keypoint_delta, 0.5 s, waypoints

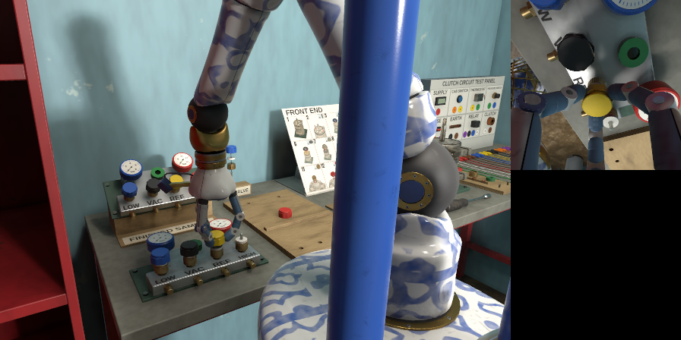R -85 341 678, 1 100 0, 37 -1 93, 29, tips 0 -21 146, 20 12 146, -20 12 146. Base. Camera 407, 0 29 96, 100 1 0

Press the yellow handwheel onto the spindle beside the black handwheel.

R500519500505501514494501485t500528484i466481476m535480474 B500500500
